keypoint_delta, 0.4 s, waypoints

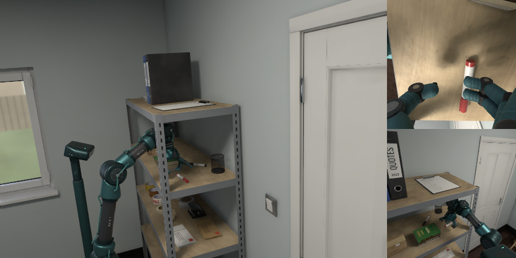R -154 546 1529, 9 100 0, 86 -8 50, 35, tips 0 -29 128, 35 103 129, 12 25 131, -12 25 131, -35 102 129. Camera 1884, -1 20 98, 100 7 0

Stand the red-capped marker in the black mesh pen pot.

R524507512492500511498501499t500500500i500501499m500500500r500500500l500501499
